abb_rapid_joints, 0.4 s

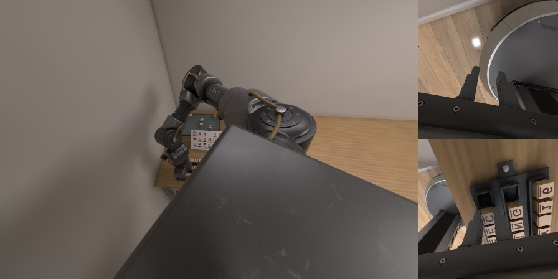R joints 77 35 -121 120 -60 -27 -38, 355 -247 886, 0 0 -100, 46 -89 -1, 19. L joints 7 11 -119 29 -1 -16 118, 73 254 480, 0 0 -100, 0 -100 0, 30. Torso joints 885. Base. Head -58 53. Camera 90 -63 1573, 32 -51 -80, -85 -53 0
T_ROB_R: MoveAbsJ [76.6,35.4,-120.7,119.6,-60.0,-27.5,-38.0], vmax, fine, tool0;
T_ROB_R: g_MoveTo 18.8;
T_ROB_L: MoveAbsJ [6.6,10.8,-118.7,28.8,-1.0,-16.3,118.4], vmax, fine, tool0;
T_ROB_L: g_MoveTo 30.0;
Set_torso [884.7];
Set_base [0.0,0.0,0.0];
Set_head [-57.9,52.6];

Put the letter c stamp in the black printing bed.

T_ROB_R: g_MoveTo 29.8;
